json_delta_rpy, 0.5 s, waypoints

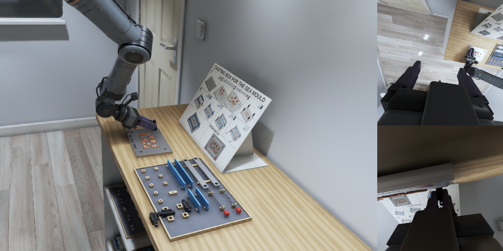R 409 40 37, 88 -5 -47, 6 100 0, 16. L 440 373 554, 0 0 -100, 0 -100 0, 94. Base. Camera -5 -1152 665, 39 81 -44, 91 -40 8

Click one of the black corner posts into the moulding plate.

{"right": {"position": {"x": -0.9, "y": 0.2, "z": 4.3}, "rotation": {"roll": 0.2, "pitch": 1.5, "yaw": 0.2}, "grip": 0.00}, "left": {"position": {"x": 0.0, "y": 0.4, "z": 0.7}}, "base": {"forward": 0.1, "left": 0.0, "turn_left": 0.0}}
